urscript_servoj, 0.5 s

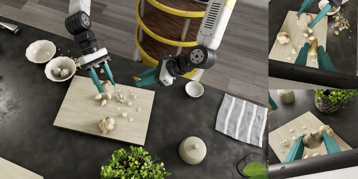R joints 20 84 73 61 129 -43 -65, 830 122 155, 28 71 -64, 96 -14 26, 48. L joints 20 45 -4 85 54 53 52, 736 219 183, 37 -63 -68, -90 -41 -12, 24. Camera 1150 492 951, -41 -30 -86, -62 79 2
servoj([0.3473, 1.4721, 1.2803, 1.0569, 2.2558, -0.7479, -1.1376]) # right
rq_move(144) # right
servoj([0.3407, 0.7897, -0.0638, 1.4811, 0.9504, 0.9320, 0.9078]) # left
rq_move(198) # left

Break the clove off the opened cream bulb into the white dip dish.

servoj([0.2479, 1.3816, 1.0800, 1.0097, 2.1872, -0.6230, -0.6992]) # right
rq_move(164) # right
servoj([0.3471, 0.6378, -0.1480, 1.7805, 1.0244, 0.7107, 1.0035]) # left
rq_move(219) # left
